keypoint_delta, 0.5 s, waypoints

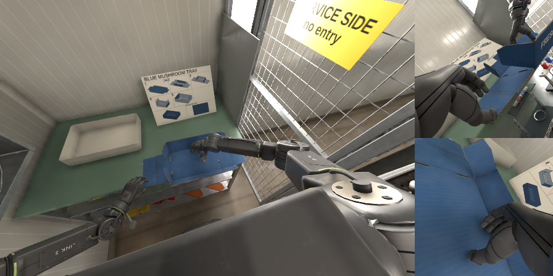R -55 686 385, 0 100 0, -83 0 56, 44, tips 14 12 105, 18 69 106, 3 69 105, -11 70 102, -23 72 92. L -296 662 200, 17 80 58, -23 61 -76, 31, tips 13 -18 104, 17 -61 105, 4 -61 105, -11 -61 102, -23 -63 92. Base. Camera 701, 0 81 59, 100 0 0

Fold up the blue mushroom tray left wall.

R502511500510497492498501501t498493500i499502500m501499501r500500500l500500500 L489537522504498505505489509t500500500i500501500m500500500l500500500 B500500500
